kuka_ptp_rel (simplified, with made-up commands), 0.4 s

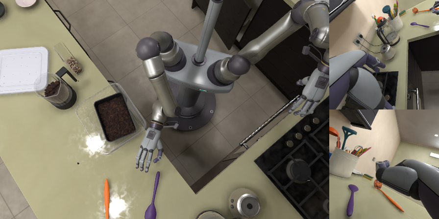R joints -28 36 111 39 -55 -28, 635 -71 93, 71 11 -69, 70 -17 69, 4, tips 55 95 84, 28 115 137, 5 116 138, -18 116 134. L joints -12 -27 91 -23 81 1, 235 413 333, 0 0 -100, -100 0 0, 106, tips 17 12 136, 28 -115 137, 5 -116 138, -18 -116 134. Camera 676 12 1228, -25 -8 -96, -31 95 0

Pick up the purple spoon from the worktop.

R: PTP_REL {A1 2.26, A2 9.74, A3 -9.03, A4 -6.42, A5 7.09, A6 -5.70}
R: GRIP(4.3)
L: PTP_REL {A1 0.09, A2 0.01, A3 -0.02, A4 0.06, A5 -0.03, A6 -0.07}
